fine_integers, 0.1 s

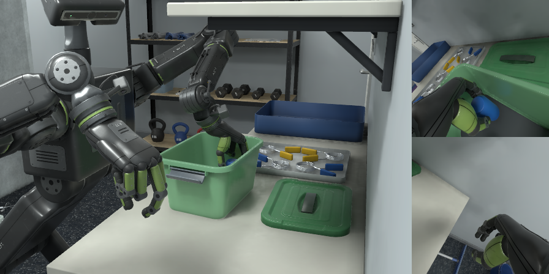R 393 -376 196, 0 0 -100, 100 -10 0, 24, tips 15 27 124, 23 66 126, 6 66 125, -10 40 66, -22 39 59. L 389 143 75, 6 -11 -99, -61 -79 5, 37, tips 15 -20 124, 23 -72 125, 6 -72 125, -10 -43 56, -22 -42 51. Base. Camera 711 -925 487, -34 90 -28, 94 35 0
39277,-37606,19604,-23263,-21056,47,2426,1479,2709,12430,2331,6628,12570,591,6641,12531,-994,4006,6627,-2168,3906,5940,38936,14264,7500,28952,-9803,1408,3739,1482,-1972,12420,2318,-7241,12521,597,-7180,12495,-1025,-4288,5625,-2193,-4179,5114,0,0,0

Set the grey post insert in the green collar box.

39295,-37609,19594,-23262,-21057,51,2504,1459,2685,12432,2331,6648,12574,589,6660,12538,-1000,4014,6652,-2149,3913,5935,38923,14272,7428,28926,-9791,1374,4082,1482,-1672,12420,2318,-7541,12521,497,-7480,12495,-1036,-4312,5608,-2151,-4184,5120,-14,26,2
